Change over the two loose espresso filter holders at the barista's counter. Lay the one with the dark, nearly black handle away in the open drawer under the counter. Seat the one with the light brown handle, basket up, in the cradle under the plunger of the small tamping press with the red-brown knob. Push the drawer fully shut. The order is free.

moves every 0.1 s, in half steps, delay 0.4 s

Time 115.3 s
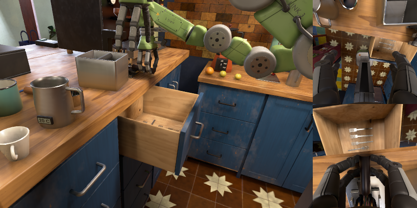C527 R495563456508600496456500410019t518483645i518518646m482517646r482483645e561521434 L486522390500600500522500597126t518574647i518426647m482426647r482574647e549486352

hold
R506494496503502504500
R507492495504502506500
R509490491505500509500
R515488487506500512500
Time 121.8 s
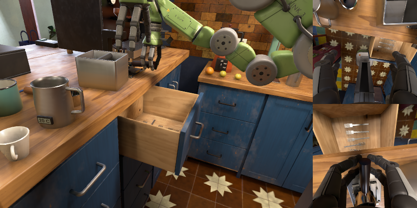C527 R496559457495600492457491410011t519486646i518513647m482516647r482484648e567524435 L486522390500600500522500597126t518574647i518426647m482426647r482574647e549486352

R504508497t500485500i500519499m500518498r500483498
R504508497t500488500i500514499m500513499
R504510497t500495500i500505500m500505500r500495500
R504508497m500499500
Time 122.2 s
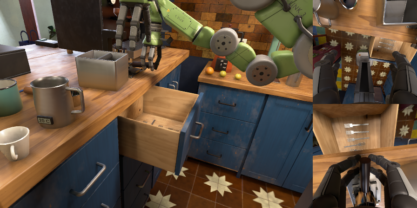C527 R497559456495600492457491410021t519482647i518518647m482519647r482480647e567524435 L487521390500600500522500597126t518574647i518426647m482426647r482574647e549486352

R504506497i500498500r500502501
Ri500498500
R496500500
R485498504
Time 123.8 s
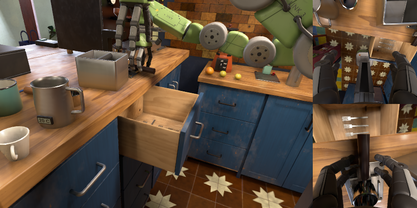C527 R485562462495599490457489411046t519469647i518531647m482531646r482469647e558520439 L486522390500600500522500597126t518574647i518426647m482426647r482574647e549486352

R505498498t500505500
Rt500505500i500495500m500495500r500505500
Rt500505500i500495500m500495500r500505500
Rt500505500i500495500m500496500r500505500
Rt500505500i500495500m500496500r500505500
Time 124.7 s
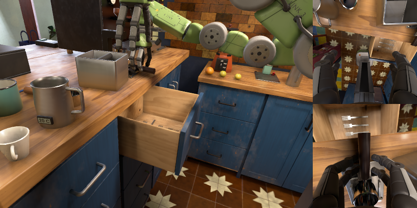C527 R485562462495599491457489411029t519478647i518523647m482523646r482477647e558520440 L486522390500600500522500597126t518574647i518426647m482426647r482574647e549486352

Rt500510497i500486495m500487496r500514495
Rt500523491i500469486m500471486r500530485
Rt500532483i500457474m500458474r500543473
Rt500532482i500456473m500458473r500543472
Rr500542473
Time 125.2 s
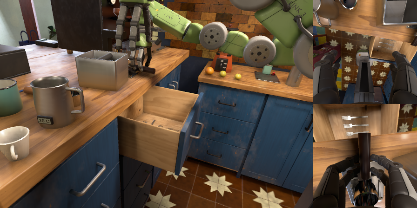C527 R485562462495599491457489411025t519480647i518521647m482520647r482480647e558520440 L486522390500600500522500597126t518574647i518426647m482426647r482574647e549486352

Rt500530483
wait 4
R509494495
hold
hold
R508490493
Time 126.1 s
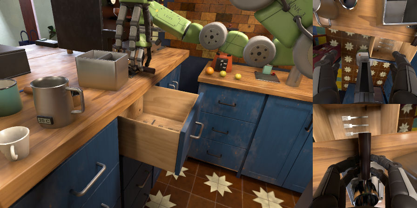C527 R485562462495599490457489411019t519483646i518519646m482518646r482483646e558520440 L486522390500600500522500597126t518574647i518426647m482426647r482574647e549486352

R508486493
R510484494
R510482494
R510480494
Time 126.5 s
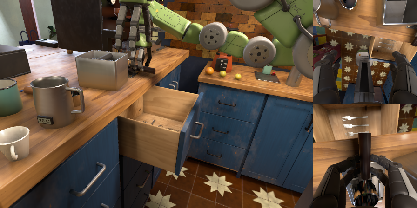C527 R485562462495599490457489411019t519483646i518519646m482518646r482483646e558520440 L486522390500600500522500597126t518574647i518426647m482426647r482574647e549486352

R510480494
hold
R507492495
hold
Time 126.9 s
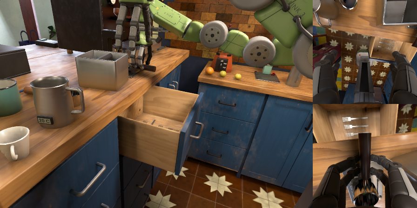C527 R486559462496599490457489411019t519483646i518519646m482518646r482483646e558518439 L486522390500600500522500597126t518574647i518426647m482426647r482574647e549486352

hold
hold
hold
hold
R507496495
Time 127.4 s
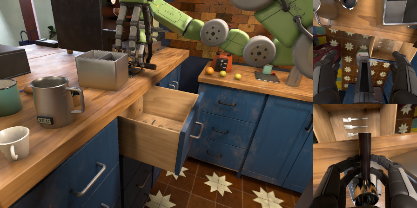C527 R486558461496599490457489411019t519483646i518519646m482518646r482483646e558517439 L486522390500600500522500597126t518574647i518426647m482426647r482574647e549486352

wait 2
R506496496
hold
R510496494
R515494492
R523496489
R532496484501500503500
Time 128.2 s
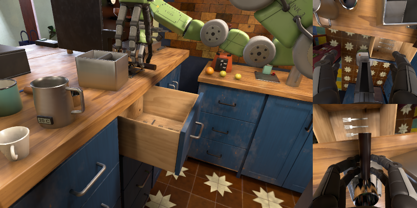C527 R486558461496599490457489411019t519483646i518519646m482518646r482483646e558517439 L486522390500600500522500597126t518574647i518426647m482426647r482574647e549486352

R543496479
R555494473503500504500
R565496471504498506500
R573496473506492510500
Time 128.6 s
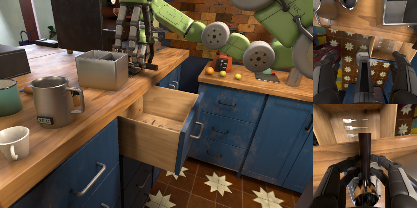C527 R489558460495599491457489411019t519483646i518519646m482518646r482483646e561521438 L486522390500600500522500597126t518574647i518426647m482426647r482574647e549486352

R570498478508484515500
R558502486509476518500
R546508491510472520500
R538512494510470520500
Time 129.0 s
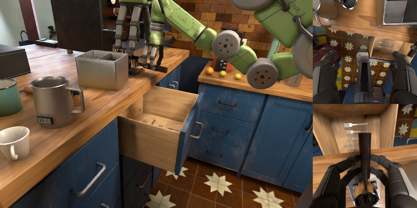C527 R500558456491599493458489410019t519483646i518519646m482518646r482483646e570526434 L486522390500600500522500597126t518574647i518426647m482426647r482574647e549486352

R535518497509470518500
R535520497510468516500
R538520496510468516500
R539520497508468515500i500456472m500459474r500541474e532554498
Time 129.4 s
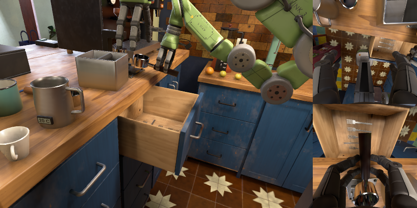C527 R511560453477597497476491403019t519483646i518519646m482518646r482483646e585537430 L487522390500600500522500597126t518574647i518426647m482426647r482574647e549486352

R542520496509466513500e529556500
R542522496510466511500e529552499
R542524496509466509500e530542497
R542528496508466506500e530534497
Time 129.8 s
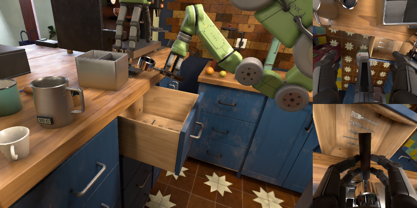C527 R519565453465594496504498400019t519483646i518519646m482518646r482483646e597553427 L486522390500600500522500597126t518574647i518426647m482426647r482574647e549486352

R538534498508466502500e529528496
R534540503508466497500
R523552507508466493500
R511566514507468486500
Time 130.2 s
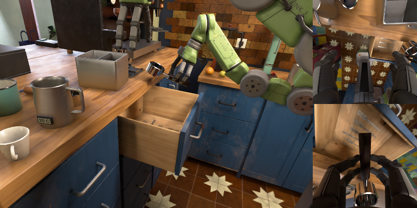C527 R527570453460591494527505404019t519483646i518519646m482518646r482483646e603561427 L487522390500600500522500597126t518574647i518426647m482426647r482574647e549486352

R496578522506476478500
R483588527505484476500
R475592528503490475500
R474594527502498477500e453508520
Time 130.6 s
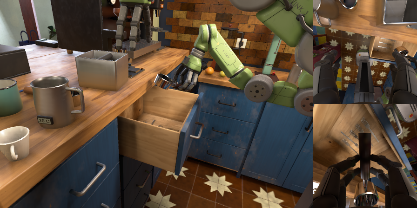C527 R533582455466593490551509414019t519483646i518519646m482518646r482483646e609566426 L487522390500600500522500597126t518574647i518426647m482426647r482574647e549486352

R482594523503502479500
R495596515504506482500
R506598512503508484500
R512598508502508487500
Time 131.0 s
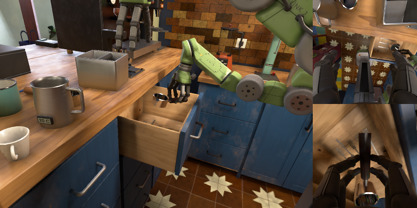C527 R529603461486598489562500421019t519483646i518519646m482518646r482483646e602567429 L486522390500600500522500597126t518574647i518426647m482426647r482574647e549486352

R512594503503506490500
R511588501501504494500
R507572499501504498500
R504550497
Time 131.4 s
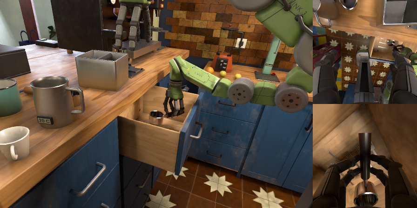C527 R529628465502600491558492419019t519483646i518519646m482518646r482483646e595574432 L486521390500600500522500597126t518574647i518426647m482426647r482574647e549486352

R502524496
R504506497
R503496499
hold
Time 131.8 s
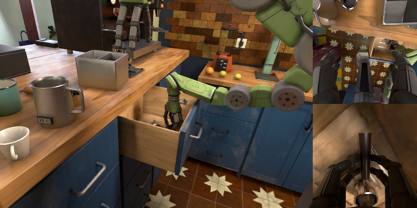C527 R530644466506599491556489418019t519484646i518519646m482518646r482483646e594579432 L486522390500600500522500597126t518574647i518426647m482426647r482574647e549486352

R501494498
hold
hold
R498494499
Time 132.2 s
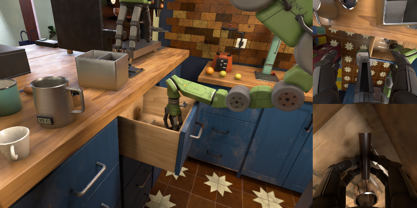C527 R530646466505600492556490417019t519484646i518519646m482518646r482483646e594581432 L486522390500600500522500597126t518574647i518426647m482426647r482574647e549486352

R496494498
hold
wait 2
R503498499
R503502499
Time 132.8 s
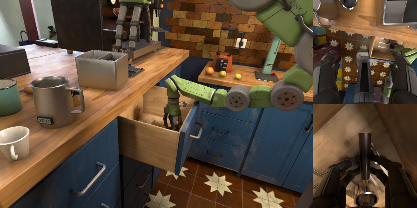C527 R530646466505600492555490417019t519484646i518519646m482518646r482483646e594581432 L486522390500600500522500597126t518574647i518426647m482426647r482574647e549486352

R501506498
R502506496
R502506496
R502494496
R504494497
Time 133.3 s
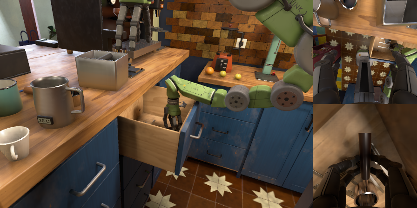C527 R530647466505600492555490417019t519484646i518519646m482518646r482483646e594581432 L486522390500600500522500597126t518574647i518426647m482426647r482574647e549486352

hold
hold
Rt499531482i500456471m500459475r500541475
hold
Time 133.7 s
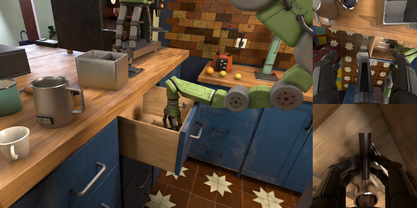C527 R530648466505600492555490417019t519483646i518519646m482518646r482483646e594581432 L487522390500600500522500597126t518574647i518426647m482426647r482574647e549486352

R502498496500500500500t500528485i500459476m500462479r500538479
Rt500513495i500479492m500481493r500519493
R504496497t501500500i500500501m500499500r500500501
Rt500499500i500501500m500501500r500499500
Rt500499499i500501499m500501499r500499499
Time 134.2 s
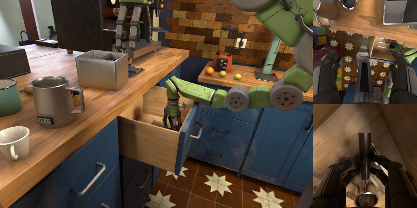C527 R530648466505600492555490417019t518483646i518519646m482518646r482483646e594581432 L486522390500600500522500597126t518574647i518426647m482426647r482574647e549486352

Rt500499499i500501499m500501499r500499499
Rt500497500i500503500m500503500r500497500
Rt500490500i500510500m500510500r500489499
Rt500490501r500490500
Ri500506500
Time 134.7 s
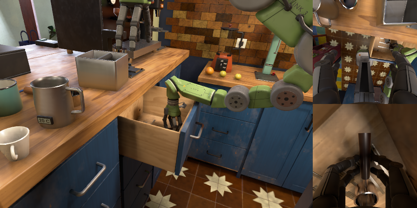C527 R530648466505600492555490417025t519480646i518521646m482521646r482480647e594581432 L486522390500600500522500597126t518574647i518426647m482426647r482574647e549486352

R501498498
hold
hold
hold
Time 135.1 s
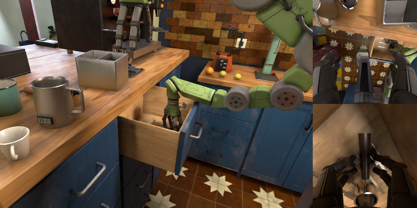C527 R530648466505600492555490417044t519470647i518530646m482530646r482470646e594581432 L487522390500600500522500597126t518574647i518426647m482426647r482574647e549486352

R502474496 L495506496501496507500t500496500i500504500m500504500r500496500
R501448498t500497499i500503500m500502500r500497500 L483514494502492514500t500490500i500510500m500510500r500490500
R497424501504496506500t500494499i500506500m500505500r500494500 L472524493502486519500t500488500i500512500m500512500r500488500
R493406501506492512500t500495500r500495500 L464528492502482523500t500490500i500511500m500511500r500489500
R491394500506486514500 L461532493502480528500t500493500i500511500m500511500r500489500
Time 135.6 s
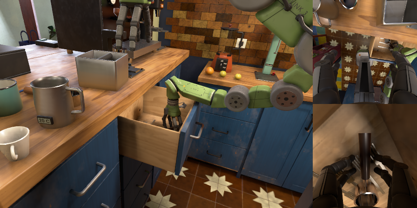C527 R530648466505599491555490417045t519470647i518530646m482531646r482470646e594581432 L486522390499600500522500598126t518574647i518426647m482426647r482574647e549486352

R491392500506482514500 L460530492500480529500t500495500i500511500m500511500r500489500e493578510
R496392500506478514500e497474501 L457530493499480526500t500495500i500510500m500510500r500490500e492564512
R503390499508476515500 L456530494500480527500t500494500i500504500m500504500r500496500e489562513
R507392495509474513500 L455532496499480526500t500493500i500503500m500503500r500497500
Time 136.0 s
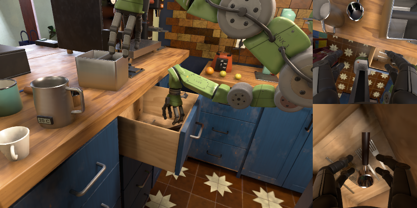C527 R528630467499600495559496420055t519464646i518535646m482535646r482465646e595577431 L478527389484599500511501599104t518560647i518440647m482440647r482560647e547498353

R508390493507474512500 L456528494499480526500t500500501i500506500m500506500r500494500
R504392495506474510500 L456532494499482524500t500489500i500524498m500524498r500476498
R498392499506474510500 L456532494499482524500t500498500i500501500m500501500r500499500
R495400497506476510500 L456534494499482521500t500498499i500494500m500494500r500506500
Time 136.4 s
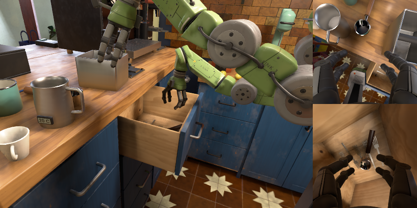C527 R527603467486599500574510433056t519464647i518536646m482536646r482464646e598569430 L466534388463593495492503600086t518552647i518450647m482450647r482550647e545516356

R495410496505478507500 L455536496499484520500
R501432494505484504500e489462508 L455534496498488519500
R503454493504492502500 L458536495497490516500
R504478495502496501500 L461534494498492513500
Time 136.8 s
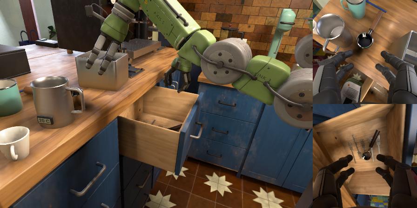C527 R527580467478598502584520449056t519464647i518536646m482536646r482464646e599556430 L455542387449585488478501598074t518548647i518457647m482457647r482543647e544526358

L465534494497494510500
L472528493
L479522492498498504500
R502498496 L490510493
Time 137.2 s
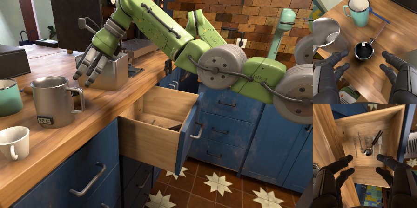C527 R527570466476597503587523457056t519464647i518536646m482536646r482464646e598551431 L446549387442579482470500595080t518548647i518452647m482452647r482548647e543528359

hold
hold
hold
hold
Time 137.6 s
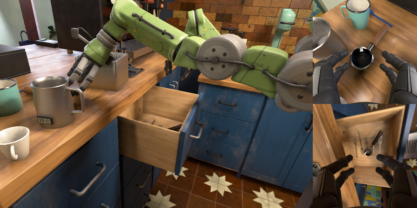C527 R527570466476597502587523457056t519464647i518536646m482536646r482464646e598550431 L439555387439577479467501595080t518548647i518452647m482452647r482548647e542520358

hold
L503508490
L501518485
L497520483
L496518485
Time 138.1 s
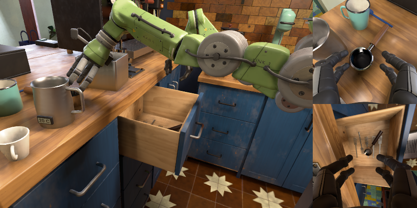C527 R527570466476597502587523457056t519464647i518536646m482536646r482464646e598550431 L439555387439576479468500595080t518548647i518452647m482452647r482548647e542520358

L500518487
L503520490
L503516493
L505514494
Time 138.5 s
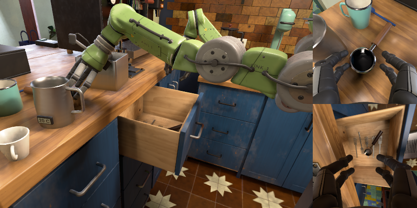C527 R527570466476597502587523457056t519464647i518536646m482536646r482464646e598550431 L437559385439577479468500595080t518548647i518452647m482452647r482548647e541523357

L505514494
L505514494
hold
hold
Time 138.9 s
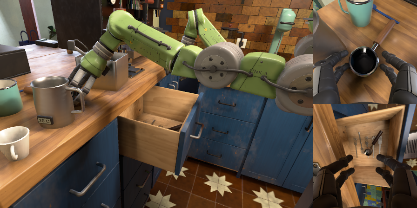C527 R527570466476597502587523457056t519464647i518536646m482536646r482464646e598550431 L437563384439577479468501595080t518548647i518452647m482452647r482548647e541527357

L506500496
Lt500494500i500505500m500505500r500495500
hold
Li500505500m500505500r500495500
L505500494t500496500i500505500m500505500r500495500
Lt500496500i500505500m500505500r500495500
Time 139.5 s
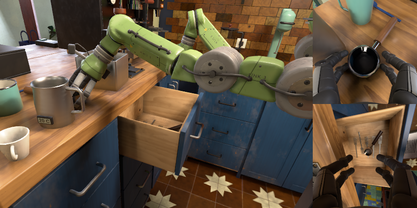C527 R527570466476597502587523457056t519464647i518536646m482536646r482464646e598550431 L437565384439576479468500595080t518548647i518452647m482452647r482548647e541529357

Lt500496500i500505500m500505500r500495500
Lt500495500i500505500m500505500r500495500
Lt500500499i500500499m500499500r500495500
Li500499500m500499500r500495500
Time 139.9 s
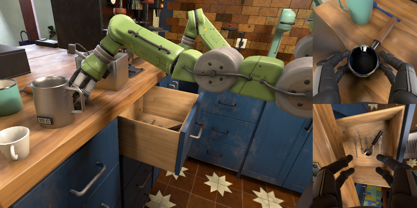C527 R527570466476597502587523457056t519464647i518536646m482536646r482464646e598550431 L437565384439576479468500595068t518542647i518458647m482457647r482544647e541529357

Lr500495500
Lr500495500
Lt500500501r500495500
Lr500495500
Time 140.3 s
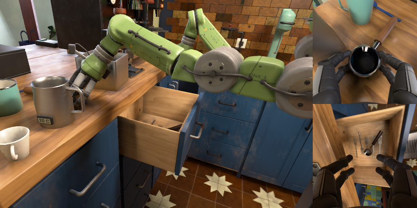C527 R527570466476597502587523457056t519464647i518536646m482536646r482464646e598550431 L437565384439577479468500595063t518539646i518460646m482460647r482539647e541529357

Lt500494500i500509499m500509499r500491499
Lt500480496i500529494m500529494r500473493
Lt500469491i500544485m500544485r500457484
Lt500467489i500547481m500547481r500453479
Lm500546482r500454480
Lr500454481
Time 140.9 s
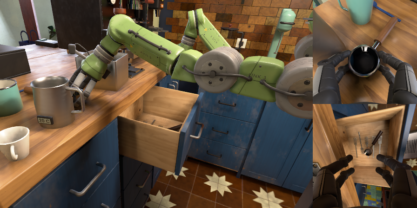C527 R527570466476597502587523457056t519464647i518536646m482536646r482464646e598550431 L437565384439577479468500595061t518538647i518461647m482461647r482536647e541529357

hold
hold
hold
hold
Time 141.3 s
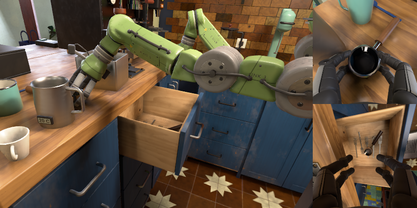C527 R527570466476597502587523457056t519464647i518536646m482536646r482464646e598550431 L437565384440577479468500595056t519534646i518463646m482463646r482534645e541529357

hold
L505488498
L505478498
L507466503
L513464506
L516464508
L516470508
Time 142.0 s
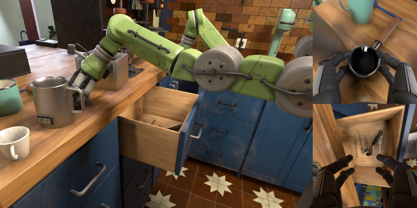C527 R527570466476597502587523457056t519464647i518536646m482536646r482464646e598550431 L437565384440577479468501595056t519534646i518463646m482463646r482534646e541528357

hold
L506492496503500504500
hold
L505496494501500503500
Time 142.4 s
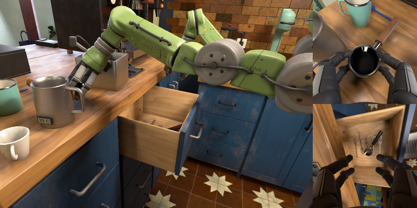C527 R527570466476597502587523457056t519464647i518536646m482536646r482464646e598550431 L439558386440577479468501595056t519534646i518463646m482463646r482534646e542523358

hold
L506496496
hold
hold
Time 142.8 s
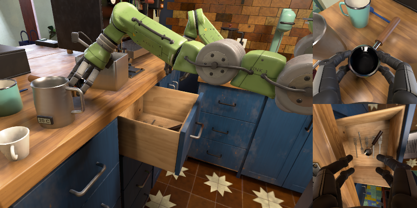C527 R527570466476597502587523457056t519464647i518536646m482536646r482464646e598550431 L439557387439577479468500595056t519534646i518463646m482463646r482534646e542525358

L508490497
L512482497501502503500
L520472496503504504500
L524464496504506502500
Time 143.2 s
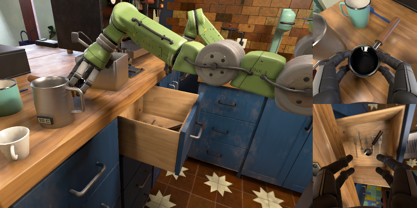C527 R527570466476597502587523457056t519464647i518536646m482536646r482464646e598550431 L439557386439577479468500595056t519534646i518463646m482463646r482534646e542525358

L532444498505512503500
L542426500506520505500
L552424507505528509500
L556430518503532508500
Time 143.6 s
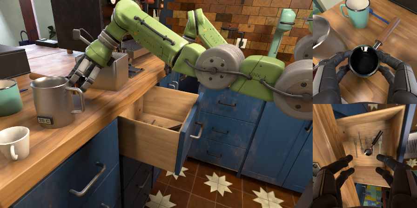C527 R527570466476597502587523457056t519464647i518536646m482536646r482464646e598550431 L441554387439576481469499595056t519534646i518463646m482463646r482534646e542529358

L559442526501534507500
L556452531500536509500
L556464536498538508500
L556472536497536507500
